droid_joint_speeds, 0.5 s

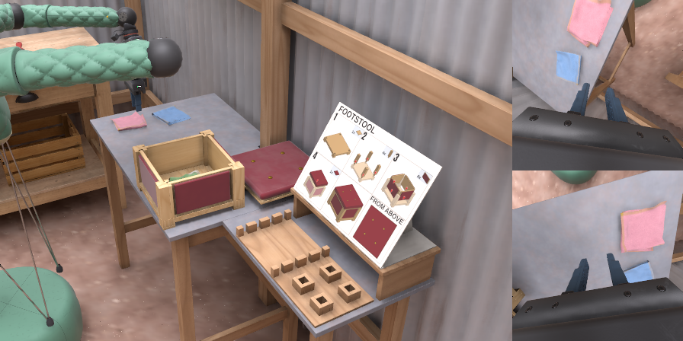R joints 96 27 -110 115 -93 70 88, 634 29 140, 0 4 -100, 1 100 4, 34. L joints 62 62 -66 103 -82 77 45, 754 343 169, 0 -43 -90, -17 89 -42, 30. Torso joints 723. Base. Camera 44 -1941 1103, 42 74 -53, 87 -49 1

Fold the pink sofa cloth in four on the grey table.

[-0.16, -0.26, -0.03, -0.21, -0.11, -0.09, 0.10, 0.69, -0.01, 0.00, -0.01, 0.00, -0.01, -0.01, 0.00, 0.73, 0.010, 0.000, 0.000, 0.000]
